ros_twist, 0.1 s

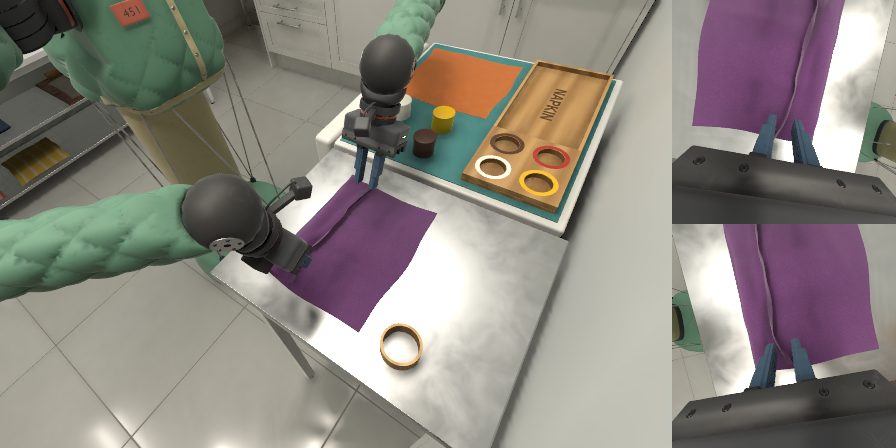R 772 -189 53, -3 34 -94, 100 9 0, 22. L 753 21 53, 3 -34 -94, -100 -8 0, 23. Camera 1054 -334 532, -46 39 -80, 74 66 -10

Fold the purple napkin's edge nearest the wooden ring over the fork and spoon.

right_twist: {linear: {x: 0.268, y: 0.020, z: -0.011}, angular: {x: 0.00, y: 0.00, z: 0.00}}
right_gripper: {position: 0.024}
left_twist: {linear: {x: 0.272, y: 0.017, z: -0.010}, angular: {x: 0.00, y: 0.00, z: 0.00}}
left_gripper: {position: 0.025}
